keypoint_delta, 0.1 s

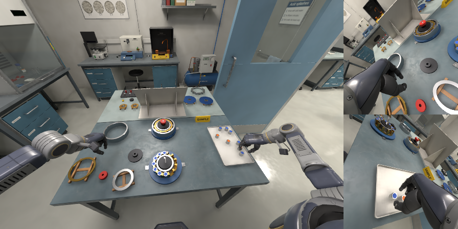R 447 620 386, -1 100 0, -90 -1 43, 19, tips 15 23 124, 15 71 125, 6 43 74, -10 40 66, -22 39 60. L -342 508 318, 0 100 0, -9 0 -100, 6, tips 15 -32 125, 16 -62 125, 6 -44 74, -10 -40 66, -22 -39 60. Base. Camera 681, 0 66 76, 100 0 0

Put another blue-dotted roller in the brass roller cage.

R499504499496499502504500498t500500500i500500500m500500500r500500500l500500500 L500500500500500504500500495t500500499i500500500m500500500r500500499l500500500 B500500500
